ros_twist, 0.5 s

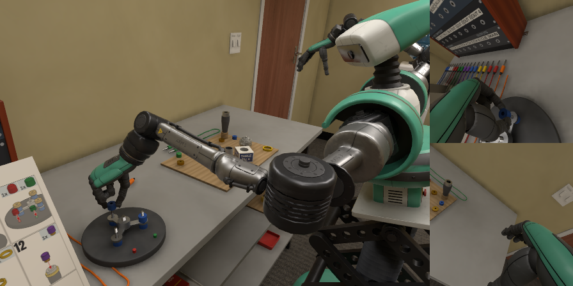R 395 -376 300, 0 0 -100, 100 0 0, 96, tips 15 -12 123, 21 106 124, 4 106 125, -13 107 122, -28 104 102. L 535 549 79, 0 0 -100, -70 -72 1, 5, tips 16 -34 124, 16 -62 125, 7 -45 62, -11 -43 56, -22 -42 51. Base. Camera 21 890 496, 51 -76 -40, -82 -57 4

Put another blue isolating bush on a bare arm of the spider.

right_twist: {linear: {x: 0.000, y: 0.000, z: 0.000}, angular: {x: 0.00, y: 0.00, z: 0.00}}
right_gripper: {position: 0.096}
right_thumb: {thumb_x: 0.000, thumb_y: 0.000, thumb_z: 0.000}
right_index: {index_x: 0.000, index_y: 0.000, index_z: 0.000}
right_middle: {middle_x: 0.000, middle_y: 0.000, middle_z: 0.000}
right_ring: {ring_x: 0.000, ring_y: 0.000, ring_z: 0.000}
right_little: {little_x: 0.000, little_y: 0.000, little_z: 0.000}
left_twist: {linear: {x: 0.000, y: 0.000, z: -0.026}, angular: {x: 0.00, y: 0.00, z: 0.00}}
left_gripper: {position: 0.000}
left_thumb: {thumb_x: 0.000, thumb_y: 0.000, thumb_z: 0.000}
left_index: {index_x: 0.000, index_y: 0.000, index_z: 0.000}
left_middle: {middle_x: 0.000, middle_y: 0.000, middle_z: 0.000}
left_ring: {ring_x: 0.000, ring_y: 0.000, ring_z: 0.000}
left_little: {little_x: 0.000, little_y: 0.000, little_z: 0.000}
cmd_vel: {linear: {x: 0.000, y: 0.000}, angular: {z: 0.000}}
